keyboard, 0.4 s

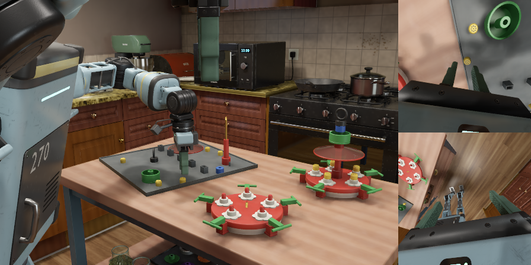R 10 47 530, 0 100 0, 2 0 -100, 110. L -55 413 1152, 0 100 -1, -16 1 99, 34. Base. Camera 473, 0 25 97, 100 2 0

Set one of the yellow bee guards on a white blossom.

L> a5 f1 w4
